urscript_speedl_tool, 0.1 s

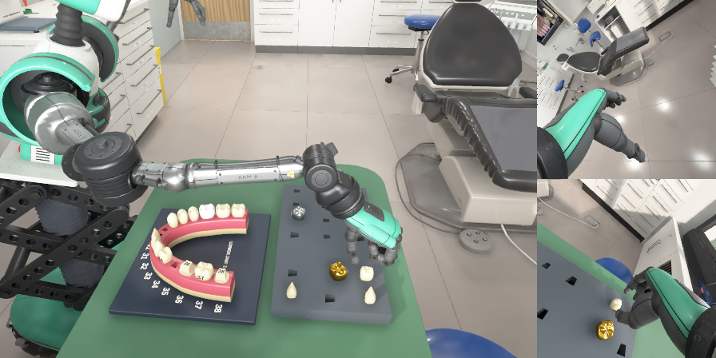R 180 509 515, -1 100 0, 100 1 -9, 21, tips 15 22 124, 16 71 125, 7 44 74, -10 40 66, -21 39 60. L -292 305 1470, 0 100 0, -97 0 -22, 96, tips 15 12 123, 21 -106 124, 4 -106 125, -13 -107 122, -28 -104 102. Base. Camera 584, 0 55 84, 100 1 0

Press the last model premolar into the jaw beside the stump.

speedl(in_tool([0.000, 0.000, 0.000, 0.00, 0.00, 0.00]), a=5) # right
rq_move(200) # right
set_thumb([0.000, 0.000, 0.000]) # right
set_index([0.000, 0.000, 0.000]) # right
set_middle([0.000, 0.000, 0.000]) # right
set_ring([0.000, 0.000, 0.000]) # right
set_little([0.000, 0.000, 0.000]) # right
speedl(in_tool([0.000, 0.000, 0.000, 0.00, 0.00, 0.00]), a=5) # left
rq_move(0) # left
set_thumb([0.000, 0.000, 0.000]) # left
set_index([0.000, 0.000, 0.000]) # left
set_middle([0.000, 0.000, 0.000]) # left
set_ring([0.000, 0.000, 0.000]) # left
set_little([0.000, 0.000, 0.000]) # left
set_base([0.000, 0.000, 0.00])
